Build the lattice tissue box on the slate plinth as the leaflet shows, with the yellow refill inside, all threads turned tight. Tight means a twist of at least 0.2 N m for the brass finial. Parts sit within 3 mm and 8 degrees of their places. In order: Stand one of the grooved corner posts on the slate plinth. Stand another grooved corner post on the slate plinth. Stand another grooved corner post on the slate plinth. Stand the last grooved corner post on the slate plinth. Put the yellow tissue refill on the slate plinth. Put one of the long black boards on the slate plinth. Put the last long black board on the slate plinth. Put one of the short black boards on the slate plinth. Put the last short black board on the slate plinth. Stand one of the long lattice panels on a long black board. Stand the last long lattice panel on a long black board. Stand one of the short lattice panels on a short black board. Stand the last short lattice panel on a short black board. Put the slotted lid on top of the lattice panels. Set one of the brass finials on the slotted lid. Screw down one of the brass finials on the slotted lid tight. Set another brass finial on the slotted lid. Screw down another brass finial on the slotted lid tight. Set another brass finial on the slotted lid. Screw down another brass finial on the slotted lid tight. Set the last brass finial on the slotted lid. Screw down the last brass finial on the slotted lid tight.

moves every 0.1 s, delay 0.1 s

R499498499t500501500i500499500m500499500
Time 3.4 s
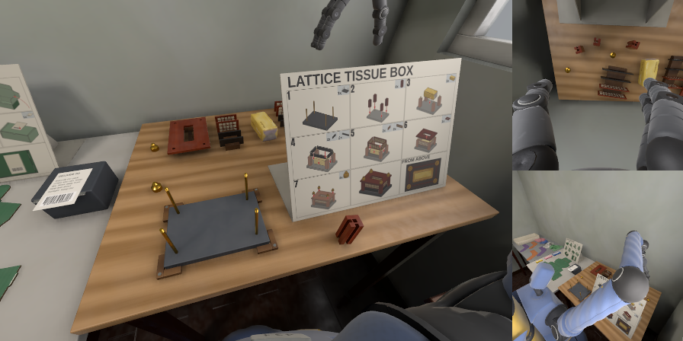C544 R568524407500600500402500478152t500408677i515590678m485590678e620443308 E487543

Rt500509500i500491500m500491500
Rt500512500i500488500m500488500
R499499498t500511499i500489499m500489499
Rt500508499i500490499m500490499
Rt500507500i500489500m500489500
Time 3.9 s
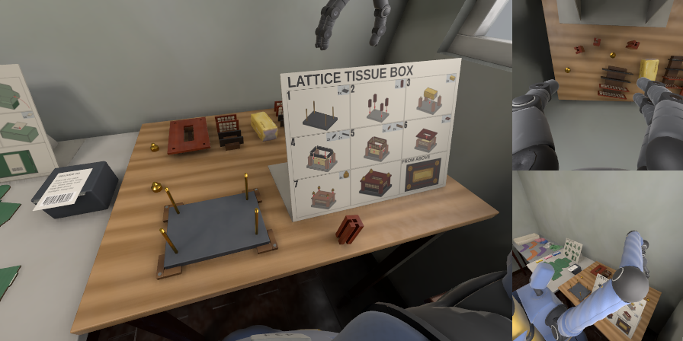C544 R568524407500600500402500478133t500421677i515577678m485577678e620443308 E487543

Rt500506500i500488500m500488500
Rt500506500i500488500m500488500
Rt500507500i500488500m500488500
Rt500508500i500488500m500488500
Rt500508500i500488500m500488500
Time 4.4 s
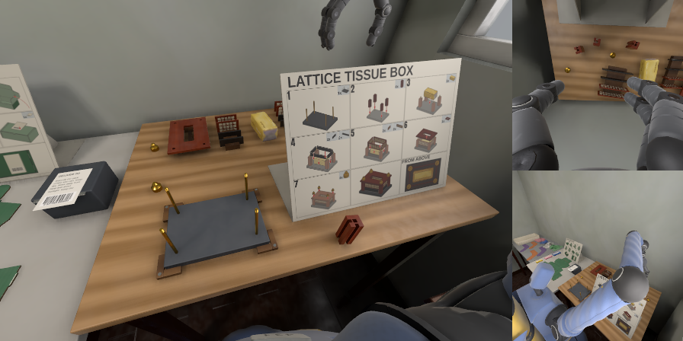C544 R568524407500600500402500478105t500431677i515559678m485559678e620443308 E487543

Rt500509500i500488500m500488500
Rt500509500i500488500m500488500
Rt500510500i500488500m500488500
Rt500510500i500488500m500488500
Rt500510500i500488500m500488500
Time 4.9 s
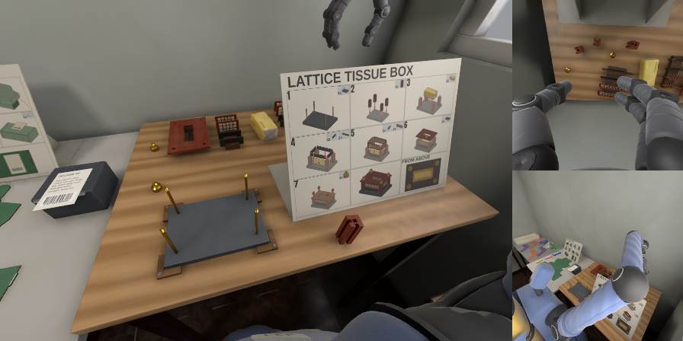C544 R568524407500600500402500478074t500445677i515541678m485541678e620443308 E487543

Rt500512500i500490500m500490500
Rt500512500i500495500m500495500
Rt500512500i500496500m500496500
Rt500512500i500498500m500498500
Rt500504499i500495499m500495499
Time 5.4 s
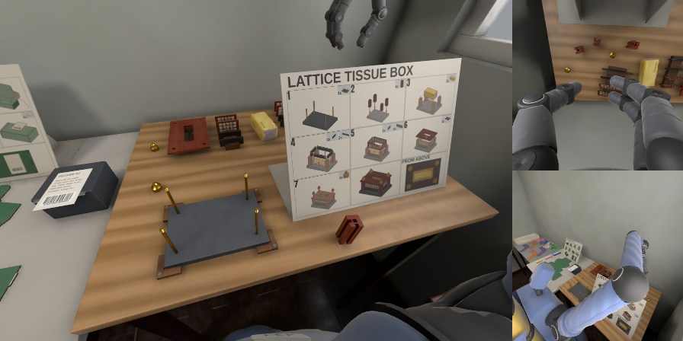C544 R568524407500600500402500478045t500462677i515530678m485530678e620443308 E487543

Rt500512496i500489497m500489497
Rt500504499i500498499m500498499
Rt500511498i500494499m500494499
Rt500497502i500506502m500506502
hold
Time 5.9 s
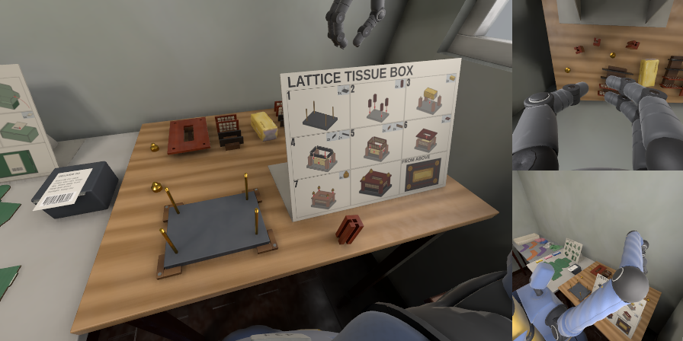C544 R568524407500600500402500478026t500475675i515523676m485523676e620443308 E487543

Rt500495502
hold
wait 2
R498497498
hold
hold
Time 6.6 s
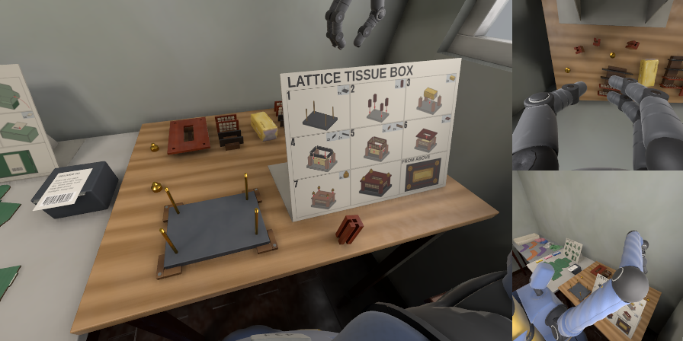C544 R567524406500600500402500478036t500470677i515528678m485528678e620443308 E487543

hold
R500498498
R500497498
R499494498e501497502
R498490499e501493503
R499486499e501490503
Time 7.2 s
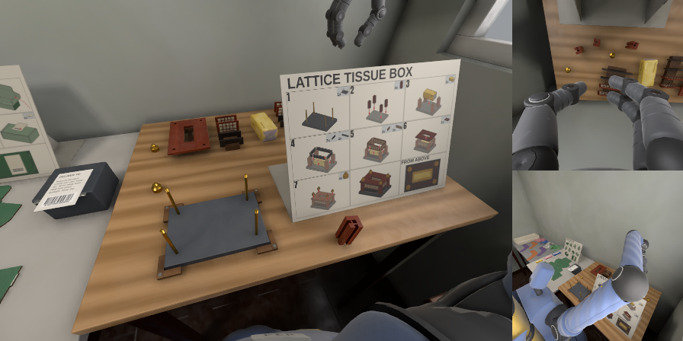C544 R567524406500600500402500478036t500470677i515528678m485528678e620443308 E487543

R499484498e501487503
R499482498e501484502
R499479499e500482502
R499475499e499481502
R499473499e498480501
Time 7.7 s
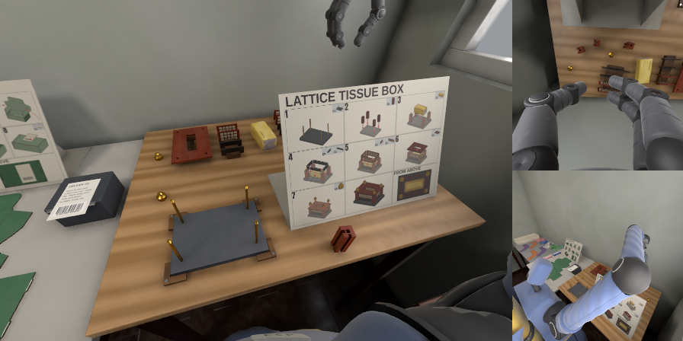C544 R567523406500600500402500478036t500470677i515528678m485528678e620443308 E487543

R499476498e499481501
R499479498e501482502
R500480499e502482503
R500478499e501481503
R499477498e501481502
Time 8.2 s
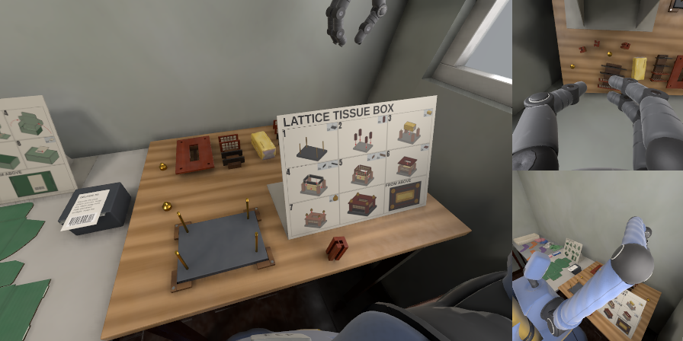C544 R567522406500600500402500478036t500470677i515528678m485528678e619443308 E487543

R498477498e500481502
R499479498e501482503
R499479499e501482503
R499479499e501482503
R499478498e500481502
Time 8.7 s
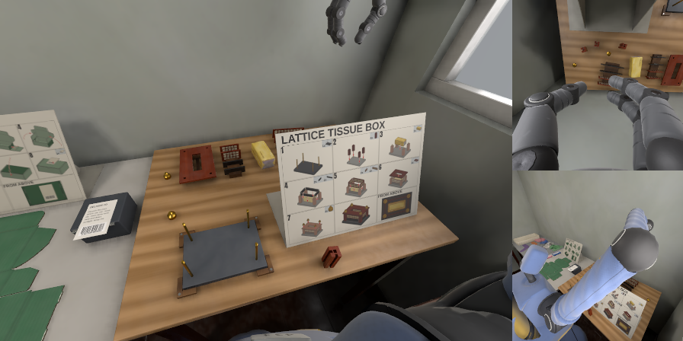C544 R567522406500600500402500478036t500470677i515528678m485528678e619443308 E487543

R499478498e501481502
R499477498e501481503
R499478499e501481503
R499477499e500481503
R499478498e500481502
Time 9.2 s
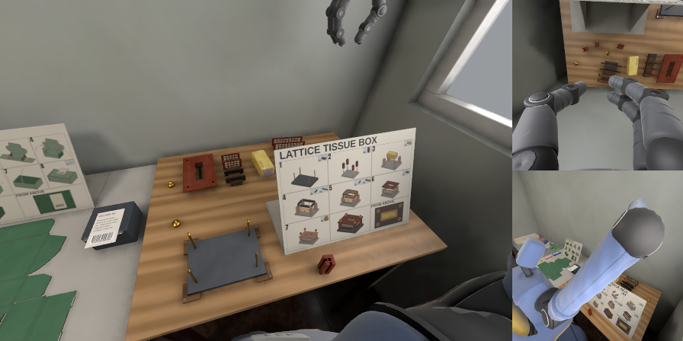C544 R567522406500600500402500478036t500470677i515528678m485528678e619443308 E487543

R499479498e501482502
R499479498e501482503
R499479499e501482503
R499478499e500482503
R499478498e501482503
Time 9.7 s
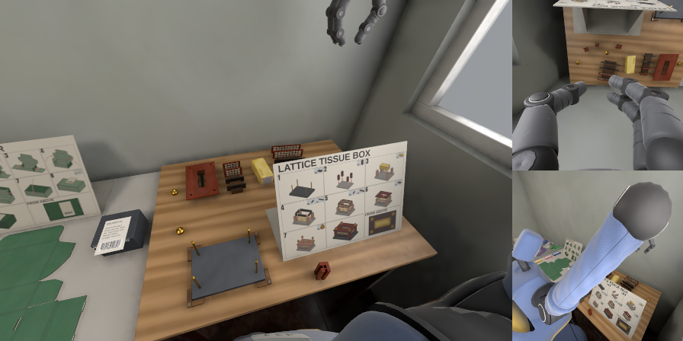C544 R567522406500600500402500478036t500470677i515528678m485528678e619443307 E487543

R499478498e501481502
R499479498e501481503
R499478498e501482503
R499478499e500482503
R499478499e500481503
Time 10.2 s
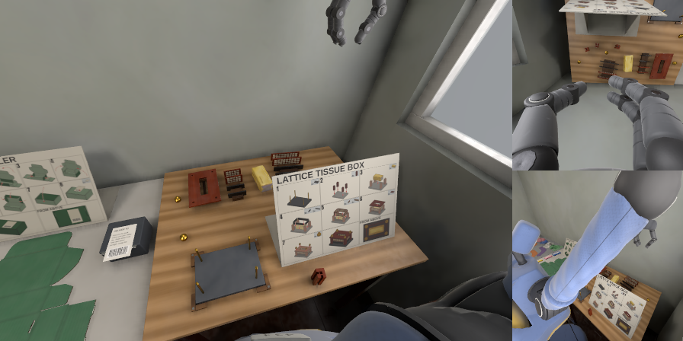C544 R567522406500600500402500478036t500470677i515528678m485528678e619443307 E487543

R498479498e501481503
R498478498e501481503
R499477498e501481503
R499477498e501481503
R499478498e501481503
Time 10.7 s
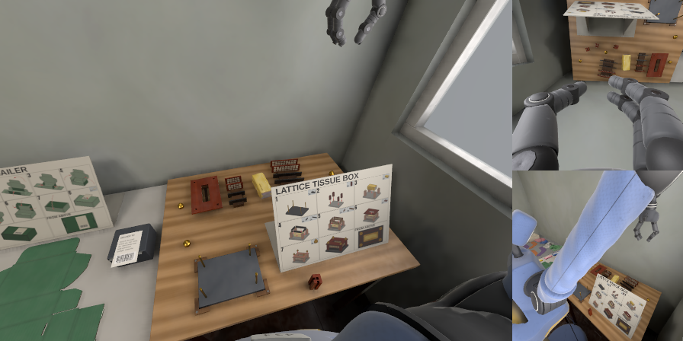C544 R567522406500600500402500478036t500470677i515528678m485528678e619443307 E487543

R499478498e500481502
R499478498e500482502
R499479498e501482503
R499481498e502483504
R499483498e503484505
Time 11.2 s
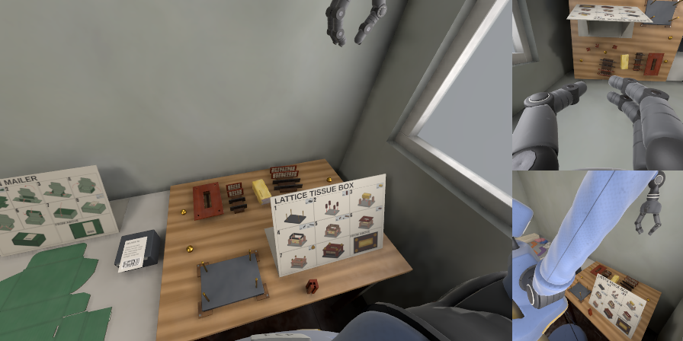C544 R567523406500600500402500478036t500470677i515528678m485528678e619443307 E487543

R499487499e503488504
R499490499e502492503
R498493498e500497503
hold
hold
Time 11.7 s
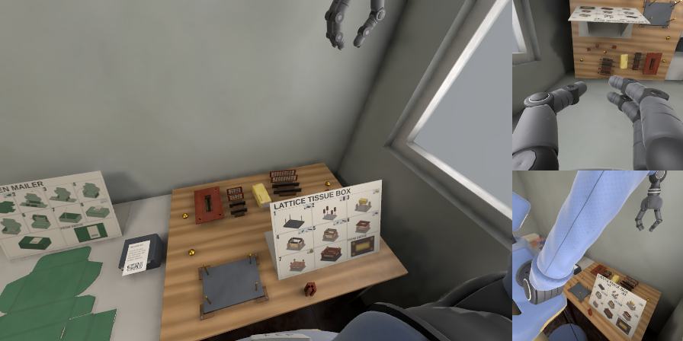C544 R567524406500600500402500478036t500470677i515528678m485528678e620443308 E487543

hold
hold
B495502500
B483506502
B470511503
B460514504
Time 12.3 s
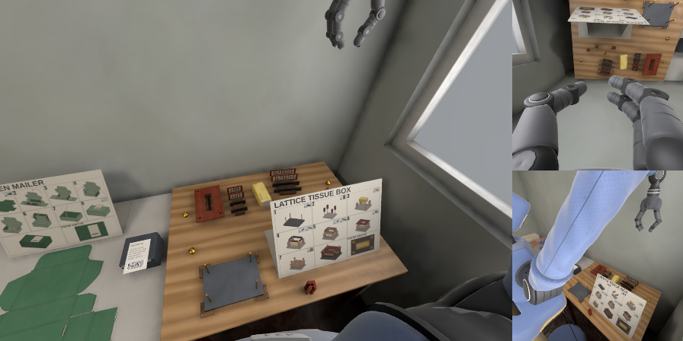C544 R567525405500600499402499478036t500470677i515528678m485528678e620442305 E487543

B455515504
B457515504
B467512503
R500504508 B481507502
B491506501
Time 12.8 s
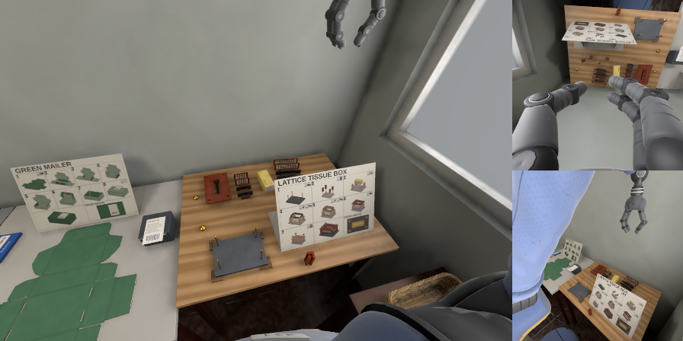C543 R567523406500600501402500478036t500470677i515528678m485528678e620443311 E487543

B490513501
B481524503
B474533504
B470539504
B471538504
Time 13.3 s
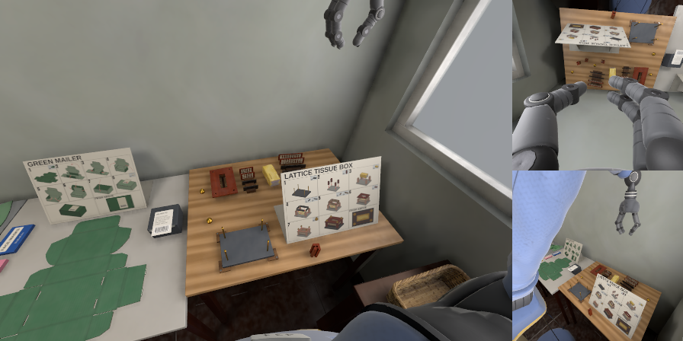C544 R566525404499600499402499478036t500470677i515528678m485528678e617442303 E487543

B474533504
B483523503
B493510501
hold
hold
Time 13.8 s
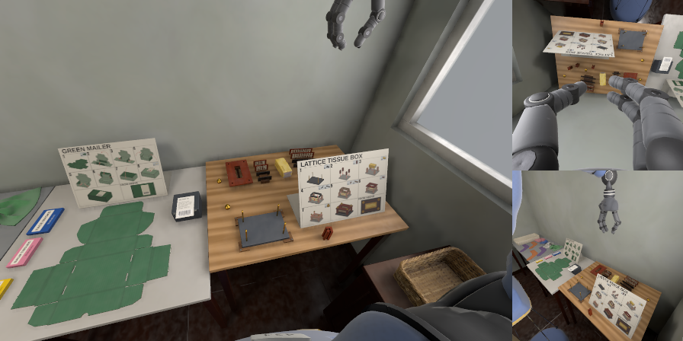C544 R569524407500600500402500478036t500470677i515528678m485528678e622443311 E487543

hold
hold
hold
hold
hold
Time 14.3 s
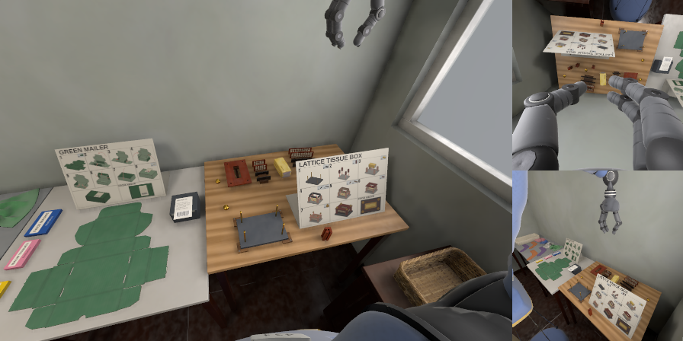C544 R567523406500600500403500478036t500470677i515528678m485528678e620442308 E487543

hold
hold
hold
hold
R499497497
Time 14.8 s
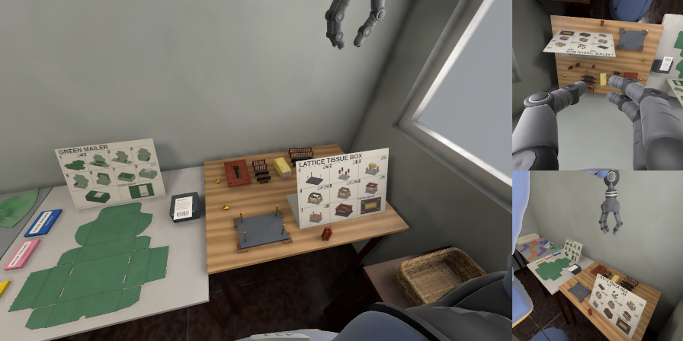C544 R567524406500600500402500478036t500470677i515528678m485528678e620443307 E487543

R501498498
R502498498
R503497498501500501500
R504496497
R506495496501500501500
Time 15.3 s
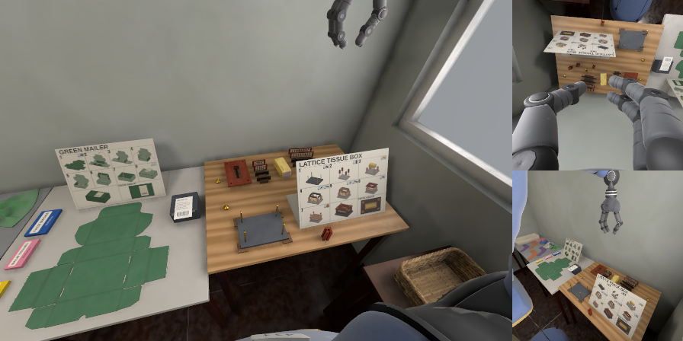C544 R568523406499600501402499478036t500470677i515528678m485528678e621443307 E487543

R506495496501501501500
R506495496501501501500
R507495496501500501500e507501494
R509495496501500501500e508501492
R510494495502500501500e510502492
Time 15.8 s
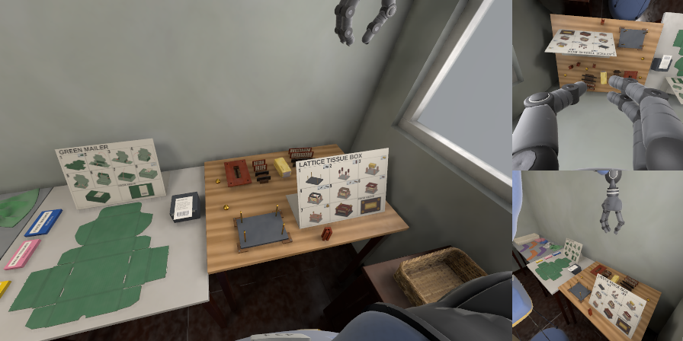C544 R572522405497600502402497478036t500470677i515528678m485528678e625443303 E487543

R510494494502500502500e512504492
R511494494502501502500e513504492
R512494494502501502500e513504492
R513495494502500502500e513504491
R513494494502500502500
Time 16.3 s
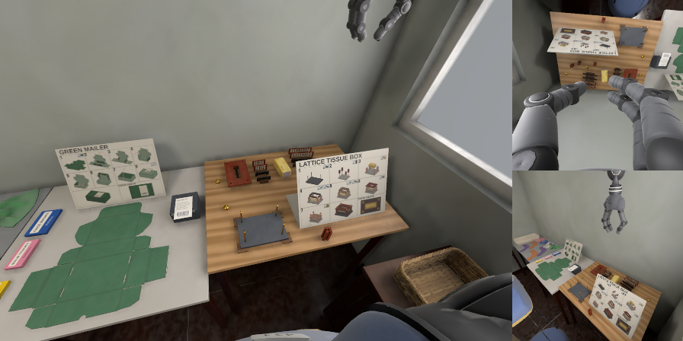C544 R579519403493600506402495479036t500470677i515528678m485528678e631444297 E487543

R513494493502500502500
R514495493502500503500
R515495493502500503500e517507487
R515495492502501503500e515506485
R514494491503501503500e517508486
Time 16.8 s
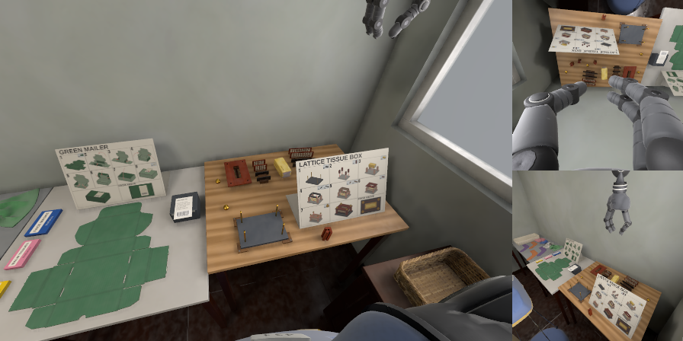C544 R587517400488599509403490479036t500470677i515528678m485528678e640447290 E487543

R515495491503500503500e519510486
R516496491503499503500e519510487
R515497491503499504500e519512487
R515498491503500504500e520513486
R515499491503500504500e520514486
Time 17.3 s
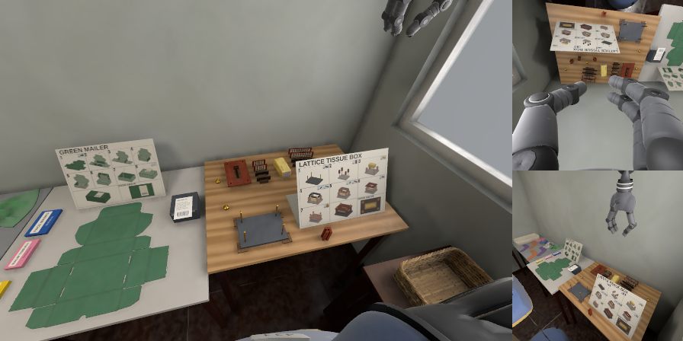C544 R596515397481597514404484478036t500470677i515528678m485528678e650452281 E487543

R514498491503499504500e520515487
R514499491503499504500e520516487
R513500491503499504500e520517486
R512501490503499505500e520519486
R511501491503499505500e520520486
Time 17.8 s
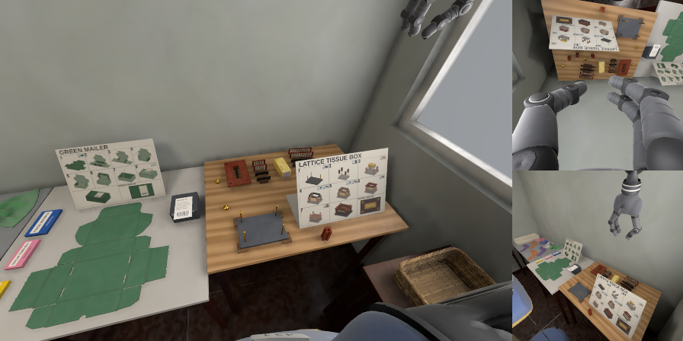C544 R605516393473594520406478476036t500470677i515528678m485528678e661460272 E487543

R511502491503499505500e521521487
R509502491503498505500e520522488
R508504492504498505500e520524489
R507504493504498505500e520525489
R506504492504497505500e519526490
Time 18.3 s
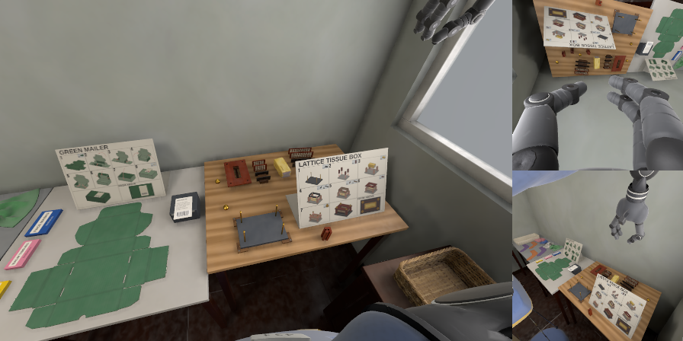C544 R610518389463590524409470471036t500470677i515528678m485528678e672472264 E487543

R504505493504497505500e519528492
R503505494504497505500e518528493
R502506494503497506500e517529493
R500507494503497506500e516529494
R499507495504497505500e516530496
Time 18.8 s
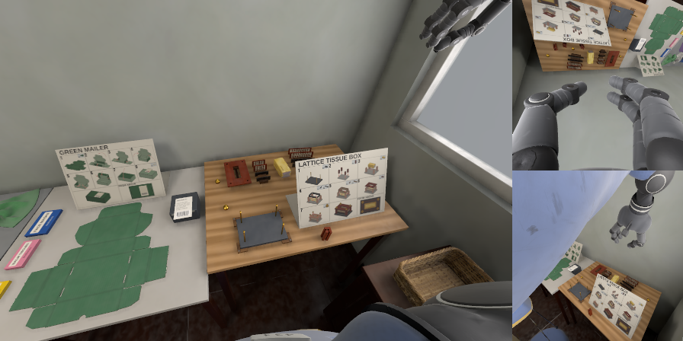C544 R613522387452583528414463464036t500470677i515528678m485528678e682486259 E487543

R498509495504497504500e515530497
R498511495503497504500e513530498
R498513496502497504500e512529499
R497516497502497503500e511528500
R497520496501497502500e511528500
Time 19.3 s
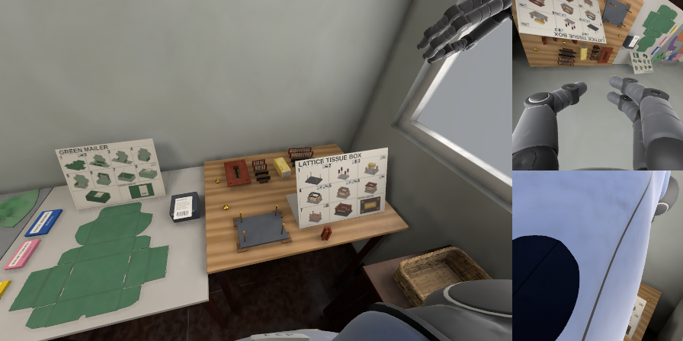C544 R612528385443577530420458457036t500470677i515528678m485528678e689502258 E487543

R498523496500498502500e509526501
R498526496
R498529495499499500500
R497530495499498499500e506522502
R495531495498498499500e506523504
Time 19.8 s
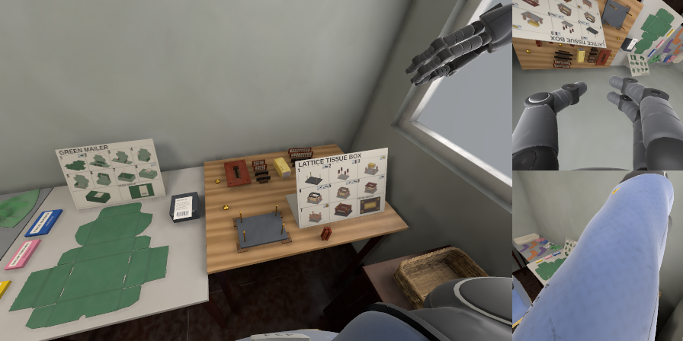C544 R612542384440575528423456454036t500470677i515528678m485528678e694516258 E487543

R494532495498499499500e505522503
R493532495498498499500e504520504
R492531494498498498500e503519506
R490531494498497498500e503519507
R488530494498497498500e502517508
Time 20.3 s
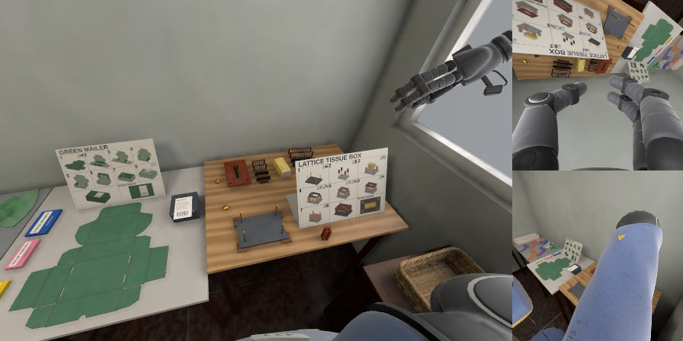C544 R609561381440576524424455452036t500470677i515528678m485528678e696528261 E487543

R487529494498497498500e502517508
R486529493499496497500e501518510
R485528493499496497500e500515510
R484526493498496498500e500513510
R483525492499496498500e499514510
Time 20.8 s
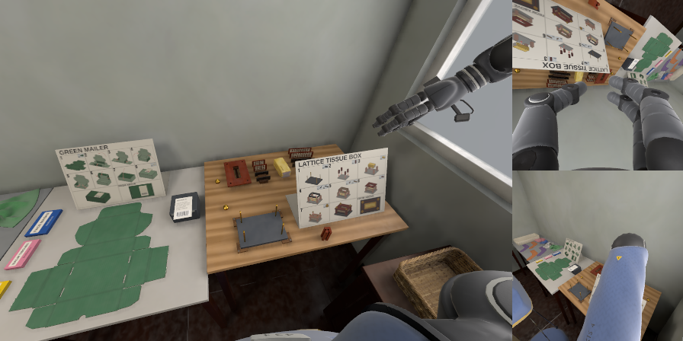C544 R602578379442579518426457448036t500470677i515528678m485528678e697538267 E487543

R482525492499495497500e499512512
R483523492499495497500e499512512
R482523491499495497500e498511512
R482521491500495497500e498510511
R482521491500494496500e498509514
